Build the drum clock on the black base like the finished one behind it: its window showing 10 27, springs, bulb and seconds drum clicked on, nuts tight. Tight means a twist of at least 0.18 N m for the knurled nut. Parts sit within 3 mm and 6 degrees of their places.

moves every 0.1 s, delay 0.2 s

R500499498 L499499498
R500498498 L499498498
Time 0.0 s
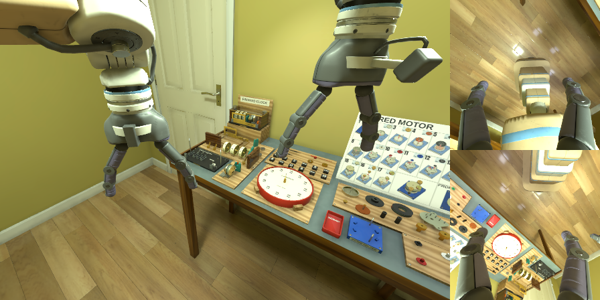C530 R544535315500600500401500485126t500426646i500574647e568477265 L470557317500600500599500515126t500575646i500426647e444490265 E492529

R499494498e498496502 L500494498e501495499
R499489498e498491502 L500489499e501489498
R500485499e499487502 L500485499e501485498
R500481499e498483502 L500481498e501482499
R500477499e496480501 L499477498e502479498
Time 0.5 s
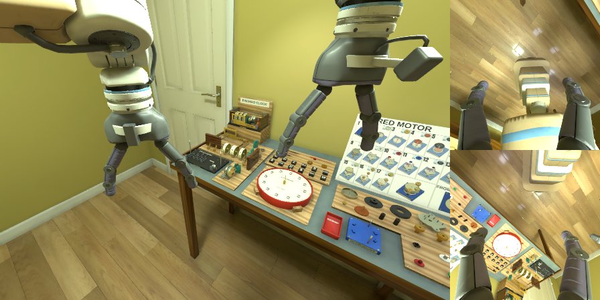C530 R544534316500600500401500485126t500426646i500574647e568478265 L470556318500600500599500515126t500575646i500426647e444490264 E492529

R499473498e491479498 L499473498e504477497
R499472498e487479497 L499472498e505478496
R500475499e492480499 L500475499e503479498
R500477499e497480502 L500478499e501479499
R500477499e498480502 L500477499e501479499
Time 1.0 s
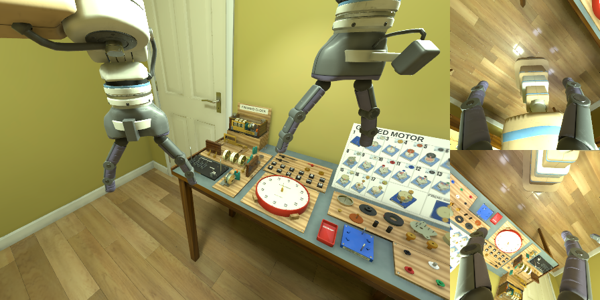C530 R544533317500600500401500485126t500426646i500574647e564479265 L469555319500600500599500515126t500575646i500426647e446489263 E492529

R499477498e498479502 L499476499e501479500
R499477498e498479501 L499476498e501479500
R500477498e499480502 L499477498e501479500
R500476499e498479502 L500477499e501479500
R500476499e498479502 L500477499e501478500
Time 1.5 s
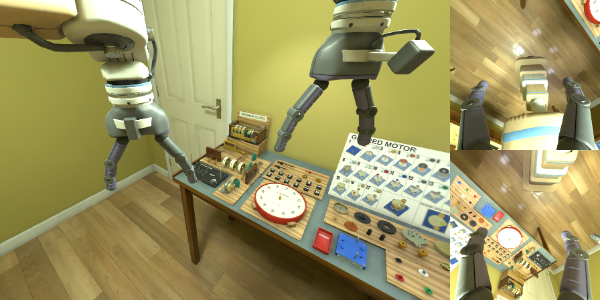C530 R544533318500600500401500485126t500426646i500574647e564479265 L469555319500600500599500515126t500575646i500426647e446489263 E492529

R500477499e498479502 L499477498e501478500
R499477499e499479502 L499476498e500478500
R499475498e499479501 L500475499e501478500
R500476498e498479501 L500476499e501479500
R500476498e499479502 L500477498e501479500
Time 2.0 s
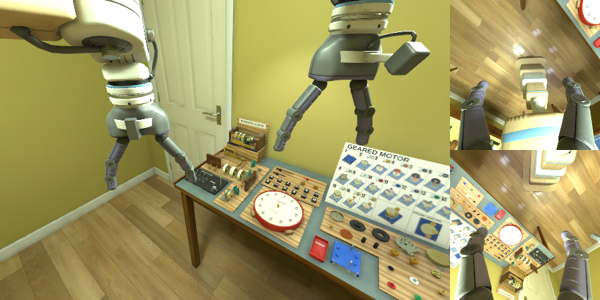C530 R544533318500600500401500485126t500426646i500574647e563479266 L469555320500600500599500515126t500575646i500426647e446489263 E492529

R500476499e498479502 L499476498e501478500
R499477499e498479502 L499476499e500478500
R499476499e498479501 L499475499e501478500
R500475498e499478501 L500476498e501478500
R500477498e499479502 L500477498e500479500
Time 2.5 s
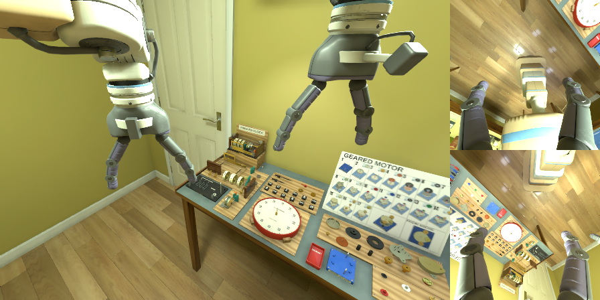C530 R544533319500600500401500485126t500426646i500574647e563478266 L469555321500600500599500515126t500575646i500426647e446487262 E492529

R500479498e500480503 L499480498e499479501
R500483499e505481506 L499483498e498480502
R499488499e505486506 L500488498e499486502
R500494498e501494503 L500493499e500494501
hold
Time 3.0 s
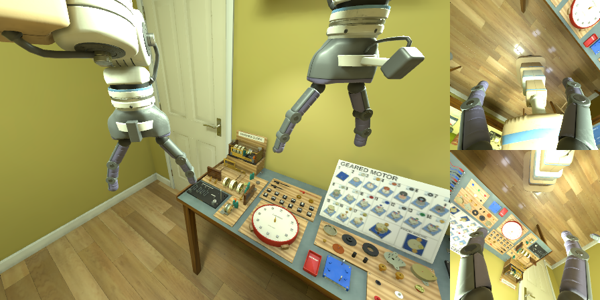C530 R544535319500600500401500485126t500426646i500574647e565478268 L469557321500600500599500515126t500575646i500426647e445487262 E492529

hold
hold
hold
hold
B503499502
B506498504
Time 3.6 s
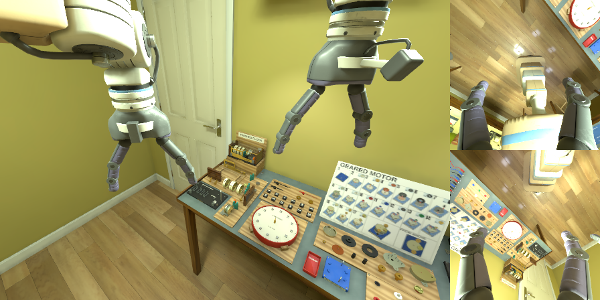C530 R544535319500600500401500485126t500426646i500574647e565478267 L469557321500600500599500515126t500575646i500426647e445487262 E492529

B509498506
B512497508
B516496510
B520495512
B523495514
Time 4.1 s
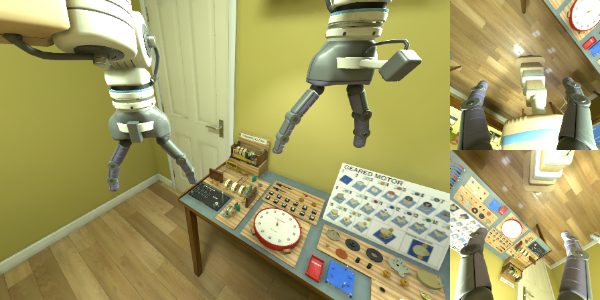C530 R544535319500600500401500485126t500426646i500574647e565478269 L469557321500600500599500515126t500575646i500426647e445487263 E492529

B525494517
R499499499 B527493518
B531492520
L500499498 B533492521
B535492522
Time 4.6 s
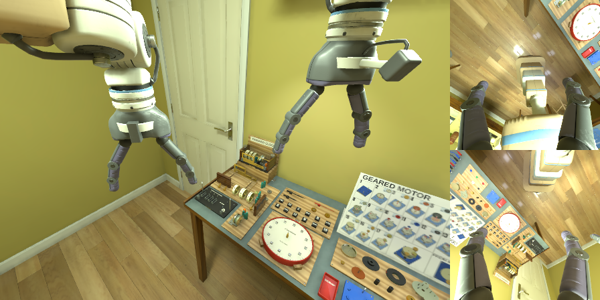C530 R544535319500600500401500485126t500426646i500574647e565478270 L469557321500600500599500515126t500575646i500426647e445487264 E492529

B537491524
B540491526
B541490527
B542490527
B544490528
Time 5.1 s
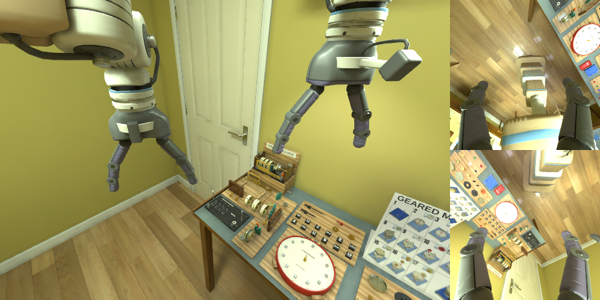C530 R544535319500600500401500485126t500426646i500574647e565478268 L469557321500600500599500515126t500575646i500426647e445487262 E492529

B545490528
B547489530
B545489530
B546489530
B547489530
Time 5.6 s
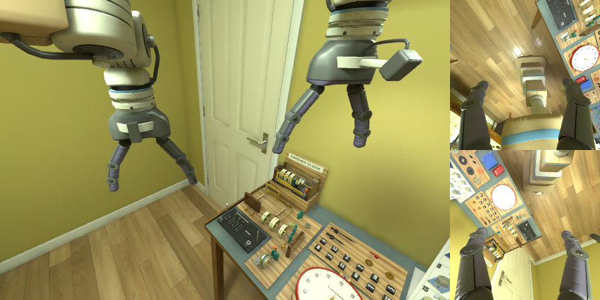C530 R544535319500600500401500485126t500426646i500574647e565478270 L469557321500600500599500515126t500575646i500426647e445487263 E492529

B547490530
B545490529
B545489529
B544490528
B544490528
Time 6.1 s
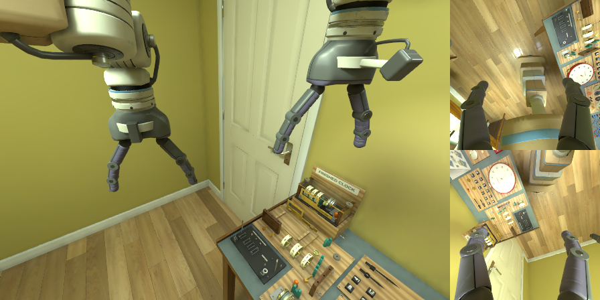C530 R544535319500600500401500485126t500426646i500574647e565478267 L469557321500600500599500515126t500575646i500426647e445487261 E492529

B540490526
B539490525
B538491524
B536492523
B533493521
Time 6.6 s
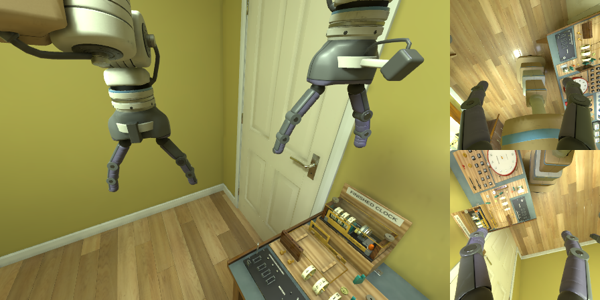C530 R544535319500600500401500485126t500426646i500574647e565478270 L469557320500600500599500515126t500575646i500426647e444487263 E492529

B531493520
B528493518
B525493517
B522494515
B520495513
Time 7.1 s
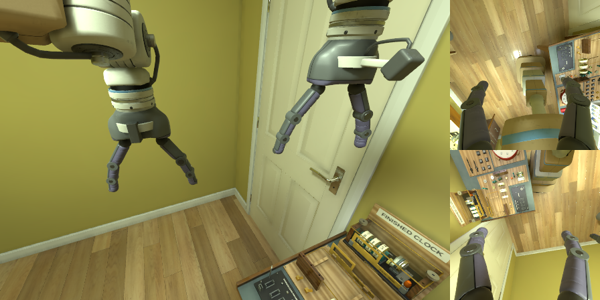C530 R544535319500600500401500485126t500426646i500574647e565478268 L469557320500600500599500515126t500575646i500426647e445487262 E492529

B517496510
B513497508
B510498506
B506498504
B503499502
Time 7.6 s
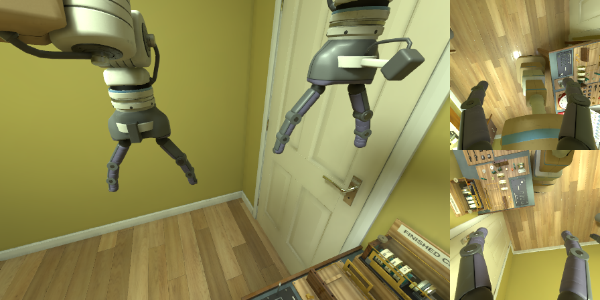C530 R544535319500600500401500485126t500426646i500574647e565478267 L469557320500600500599500515126t500575646i500426647e445487261 E492529

hold
hold
hold
hold
hold
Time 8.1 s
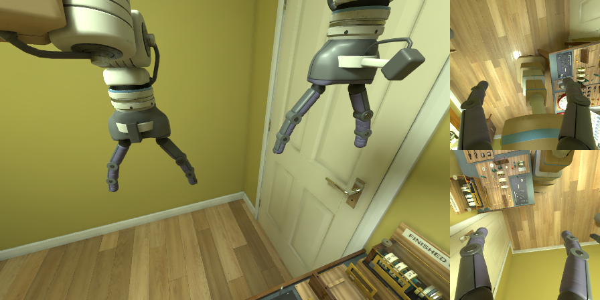C530 R544535319500600500401500485126t500426646i500574647e565478267 L469557320500600500599500515126t500575646i500426647e445487262 E492529

hold
hold
hold
E488506
E463519
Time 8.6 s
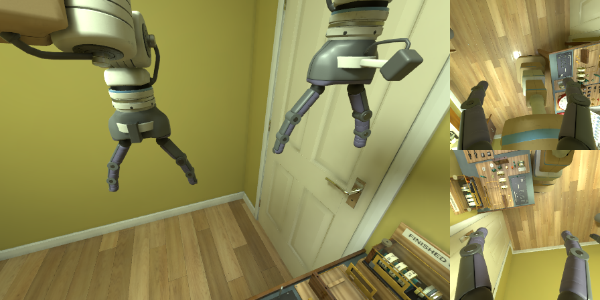C530 R544535319500600500401500485126t500426646i500574647e565478267 L469557321500600500599500515126t500575646i500426647e445487262 E492529

E435533
E420540
E428537
E453524
hold
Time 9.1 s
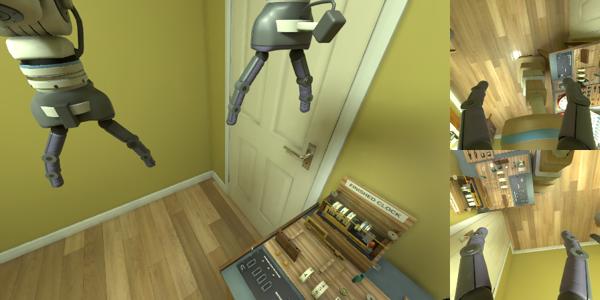C538 R516532328500600500410500457126t500426646i500574647e551475285 L444554307500600500590500543126t500575646i500426647e438484244 E475538

hold
hold
hold
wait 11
R503512499t500508500i500492500 L499499497
R506525499t500512500i500488500e528506529 L497499497
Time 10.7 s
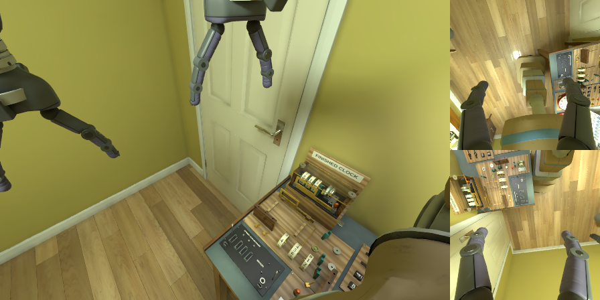C541 R508531329500600500413500450126t500426646i500574647e547474288 L438553303500600500587500550126t500575646i500426647e437483239 E470540

R510540500500499500500t500511500i500489500e538509533 L496499497
R511551500t500508499i500490499e536515535 L496499496
R511557499500498501500t500506500i500489500e530523541 L495499494
R511558500t500505500i500489500 L493499493
R512559500500499501500t500506500i500488500 L491499494
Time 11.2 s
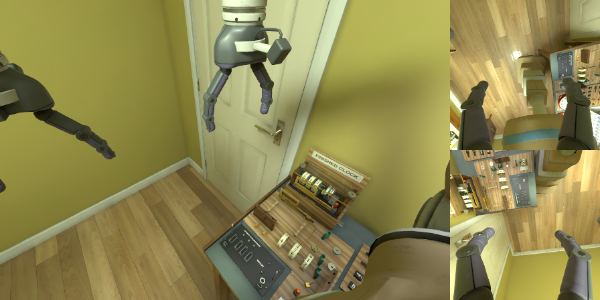C541 R512554329501600500414500448099t500441646i500557647e564481307 L435553301500600500587500550126t500575646i500426647e435482238 E470540

R514561499t500507500i500490499 L490499493
R517559498501498500500t500508500i500496500 L491499493e493502502
R521557496501498500500t500508500i500497499 L491499493e492503502
R526554494t500506499i500498500e516535524 L491499493e494502501
R530553492500499501500t500506500i500481497e521541523 L491499492e494501500
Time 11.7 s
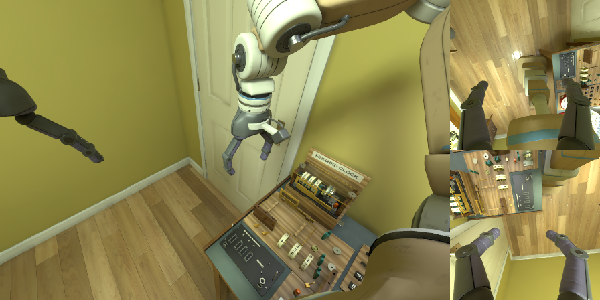C541 R519584330500600500416500446078t500450646i500545646e572496323 L431553299500600500587500550126t500575646i500426647e431482236 E470540

R536549491500498500500t500501500i500499499e526542519 L492499492e494501500
R540545490t500501500i500501500e530543513 L492499493e495502501
R544542488501499500500t500500499i500508501 L491499493e495502501
R546538486501499500500t500501499i500504500e541539498 L491499493e495502501
R548536484501498500500e545541491 L491499493e495502501
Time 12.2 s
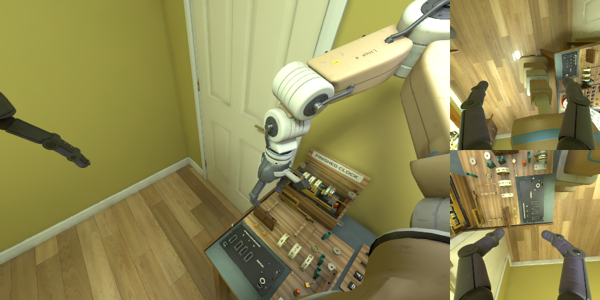C541 R538611326500600499417500445067t500456646i500540645e587518331 L426553296500600500587500550126t500575646i500426647e427482235 E470540

R548535484e547540482 L492499493e496502501
R547534485500499499500i500501500e548540474 L493499494e496502501
R545532486500499499500e546537466 L494499495e497502502
R537525489e536526468 L495499495e497502503
R525517492501499500500 L496500496e498503503
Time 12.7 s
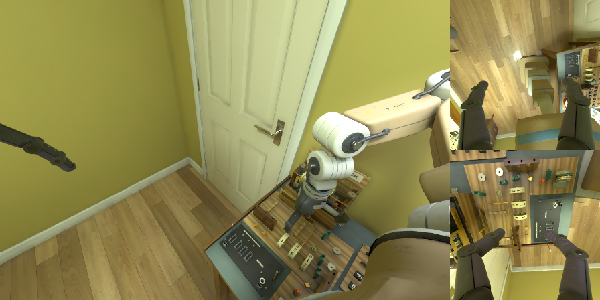C541 R563632319500600499418499442069t500457645i500543645e613540319 L422553294500600500587500550126t500575646i500426647e423482234 E470540

R512508495 L496500497
hold
hold
R500498499
hold
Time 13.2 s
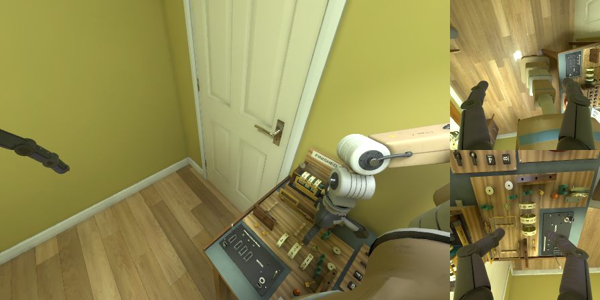C541 R573638316500600500419500441069t500457645i500543645e620544312 L421553293500600500587500550126t500575646i500426647e422482234 E470540

hold
hold
hold
R498498498 L499499497
R498497497 L499498496
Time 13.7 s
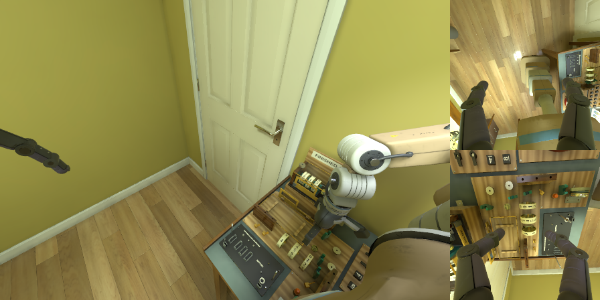C541 R573638316500600500419500441069t500457645i500543645e620544312 L421553293500600500587500550126t500575646i500426647e422482234 E470540

hold
hold
hold
R502505500500503500500t500502497i500497495
R505513501500507500500t500507493i500488485
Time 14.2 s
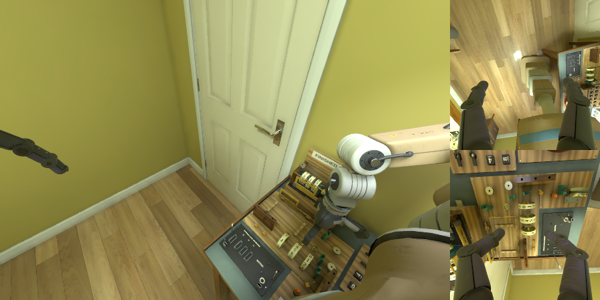C541 R573638316500600500419500441069t500457645i500543645e620544312 L421552293500600500587500550126t500575646i500426647e422482233 E470540

R509521503500512500500t500511487
R513529504500516500500t500511488i500490490
R516534505500519500500t500507492i500492497
R517538505501521500500e498510501
R517539506501521500500t500502499e495514503
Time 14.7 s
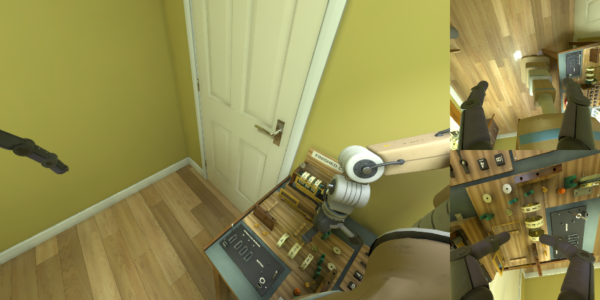C541 R578651318500600499407500462041t500470631i500528631e620546312 L421552293500600500587500550126t500575646i500426647e422482233 E470540

R517539506501521500500t500505500i500498500
R515535505501519500500t500499502i500492497
R514531505501517500500t500503500i500499500
R511523503500514500500
R507516501500510500500
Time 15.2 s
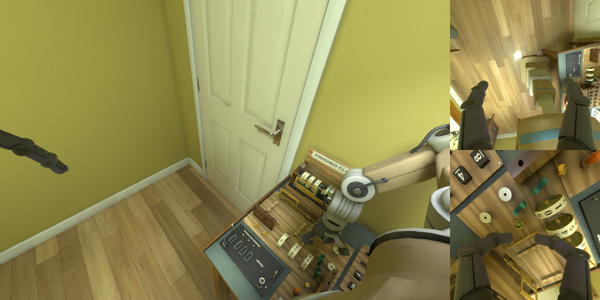C541 R588674322501600500400501501031t500474631i500521630e615554315 L421552293500600500587500550126t500575646i500426647e422482233 E470540

R503507500
hold
hold
hold
R500505499e499506499
R500512499e495511501
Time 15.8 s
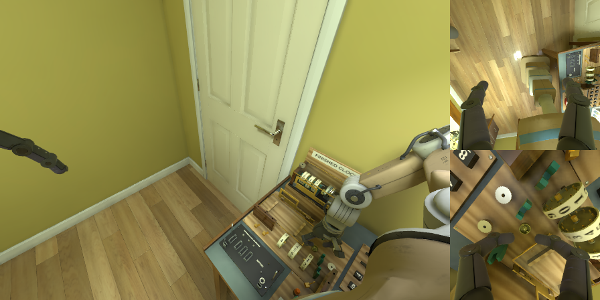C541 R589677323500600500400500507031t500475630i500523631e614557316 L421552293500600500587500550126t500575646i500426647e422482233 E470540

R500516498e491513504
R500514499e491512504
R500508499501500500500e495506502
hold
hold
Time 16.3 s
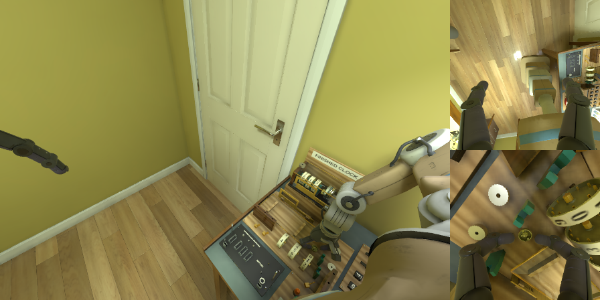C541 R589684323500600500400500507031t500475630i500523631e611562317 L421553293500600500587500550126t500575646i500426647e422482233 E470540

hold
R500499499
R500502499
R500504499
R499504499
R499502499
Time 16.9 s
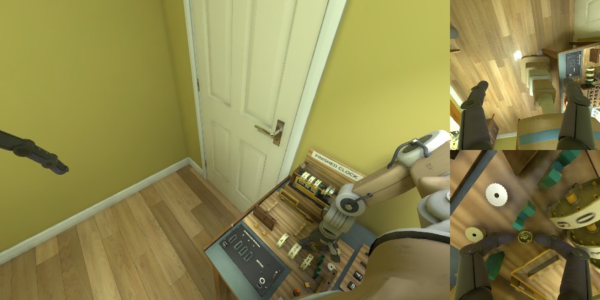C541 R589686323500600500400500507031t500475630i500523630e610563318 L421553293500600500587500550126t500575646i500426647e422482233 E470540

R499498499i500501501
Rt500501501
hold
hold
hold
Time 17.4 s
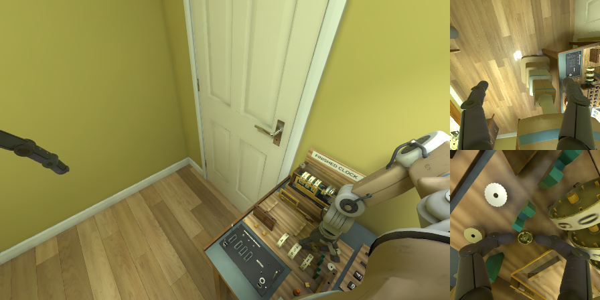C541 R589686323500600500400500507031t500476630i500523630e610563318 L421553293500600500587500550126t500575646i500426647e422482233 E470540

hold
Rt500505500i500495500
hold
Ri500495500
Rt500502500i500495500
Rt500502500i500495500
Rt500498500i500499500
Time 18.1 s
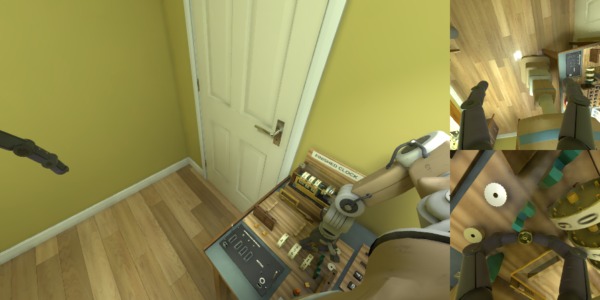C541 R589686323500600500400500507021t500481630i500518630e610563318 L421553293500600500587500550126t500575646i500426647e422482233 E470540

Rt500500499i500497498
Rt500501498i500496497
Rt500504498i500495498
hold
hold
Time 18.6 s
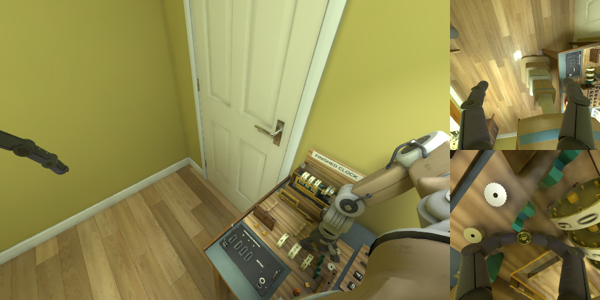C541 R589686323500600500400500507019t500480629i500516629e610563318 L421553293500600500587500550126t500575646i500426647e422482233 E470540

R500485499
R498472499
R488464499
R475463499
R458473500
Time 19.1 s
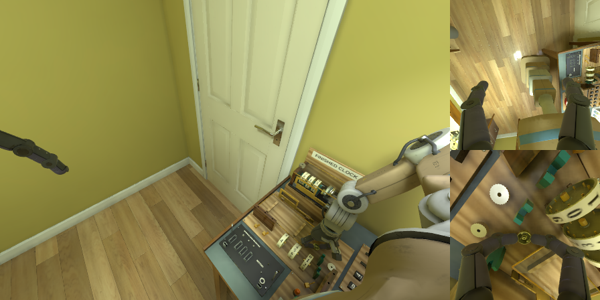C541 R588678323500600500400500507018t500481629i500516630e614557316 L421553293500600500587500550126t500575646i500426647e422482233 E470540

R443484501
R435492501e458515530
R434494501500501500500e449515530
R434494501e444513527
R435495500e441512522
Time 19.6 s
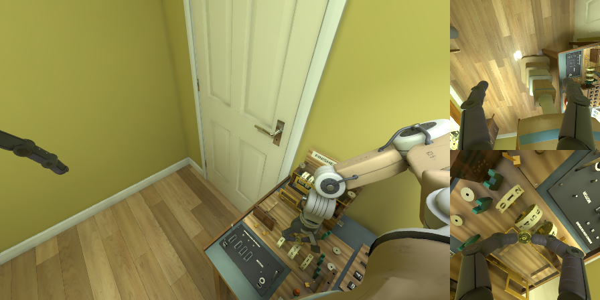C541 R561668324500600500400500507018t500481629i500516630e599561327 L420553293500600500587500550126t500575646i500426647e422482233 E470540

R434495501e439510517
R434495501e438509511
R435494501e439506506
R436496500e438506500
R445506500e447508494
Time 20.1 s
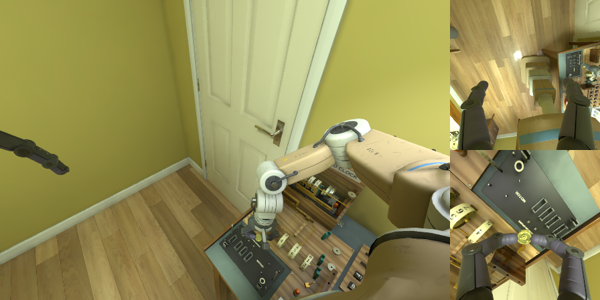C541 R526667325500600500400500508018t500481629i500516630e567566334 L421553293500600500587500550126t500575646i500426647e422482233 E470540

R456516500
R474524499
R489525499
R498515500
R501505500
